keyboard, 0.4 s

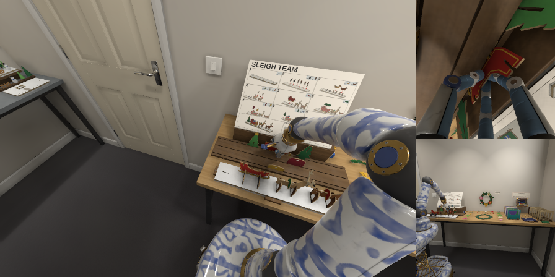R 327 560 446, 13 91 40, 30 -42 86, 5, tips 0 -11 147, 8 6 148, -8 6 148. Base. Head 16 48. Camera 604, 0 74 67, 100 0 0

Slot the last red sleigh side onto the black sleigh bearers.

> a2 r24 s4 x5 thumb 0 11 -5 index -9 -5 -7 middle 8 -4 -7
